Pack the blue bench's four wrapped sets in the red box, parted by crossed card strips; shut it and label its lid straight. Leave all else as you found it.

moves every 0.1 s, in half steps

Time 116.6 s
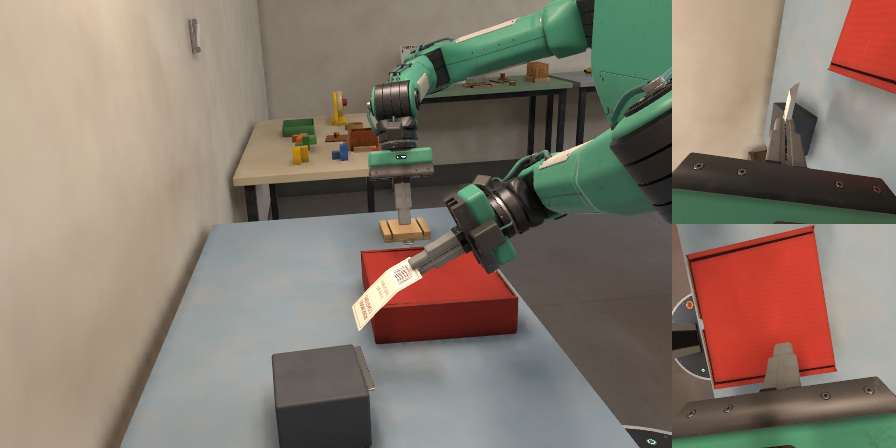C519 R526592508501594466400500497000e555535615 L524586450411546492545589504000e569529365

L549504608e432554598
L548504604500504502500e443556602
L549506606e448558609
L549506606500504500500e457556616
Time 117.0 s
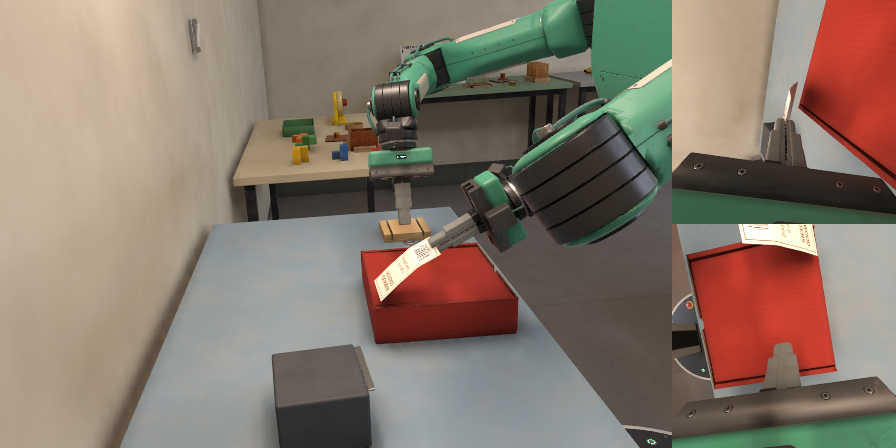C519 R526592508501594466400500497000e555535615 L534588473411545494545589503000e556541387

L547508606500504500500e465552617
L546510600500504500500
L539510581
L530508560500502500500e518566552
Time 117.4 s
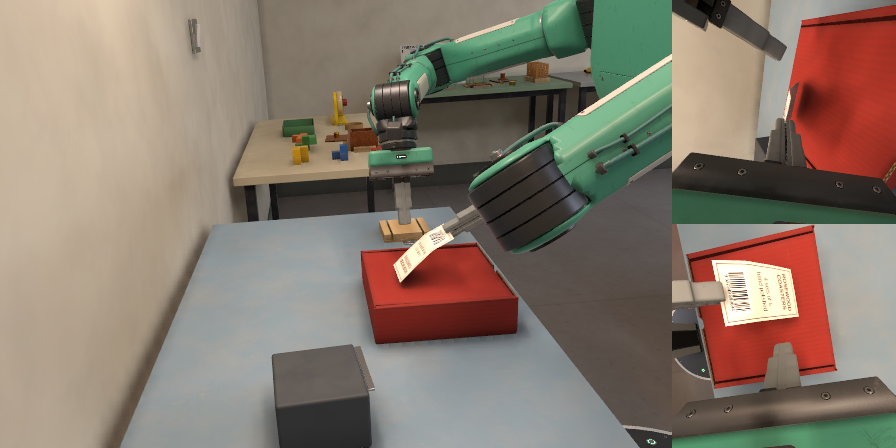C519 R526592508501594466400500497000e555535615 L542590492411545496545589502000e551552410

L517504532e527558516
Le516528498
hold
hold
